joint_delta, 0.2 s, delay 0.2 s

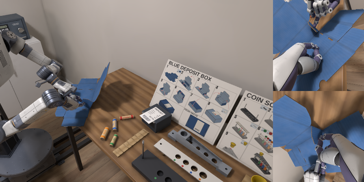R joints 37 21 -13 93 70 -95 96, 577 -97 878, -14 97 -19, 47 -10 -88, 0, tips 33 78 95, 29 110 121, 5 40 64, -10 38 59, -22 37 54. L joints 39 18 -61 117 8 -89 54, 493 -17 780, 15 -4 -99, -96 23 -16, 0, tips 33 -78 94, 29 -110 121, 5 -40 64, -10 -38 59, -22 -38 55. Torso joints 582. Base. Camera 962 -979 1553, -3 81 -58, 100 4 0

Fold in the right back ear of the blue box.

R522449457433459544482500t500500499i500499500m500500500r501500501l500500500 L501498501492509497496500t500500500i500501501m500500500r500500500l500500500 B500500500
